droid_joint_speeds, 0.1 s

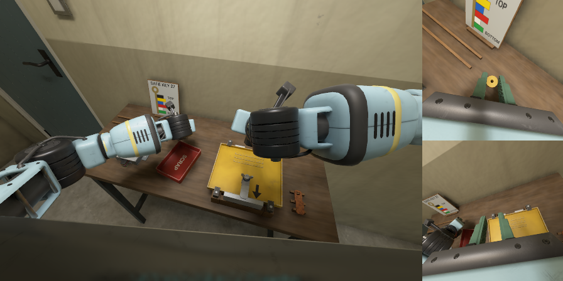R joints 105 29 -93 129 -139 96 -67, 461 -78 1102, 76 0 -65, -16 -97 -19, 26. L joints 74 27 -81 85 21 -76 -96, 622 179 910, 67 23 -71, 32 -95 -1, 24. Torso joints 499. Base. Camera 116 6 1421, 66 5 -75, 7 -100 0

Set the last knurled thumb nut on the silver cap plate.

[0.00, 0.00, 0.00, 0.00, 0.00, 0.00, 0.00, 0.77, 0.03, 0.01, 0.02, 0.04, 0.03, -0.05, -0.03, 1.00, 0.000, 0.000, 0.000, 0.00]
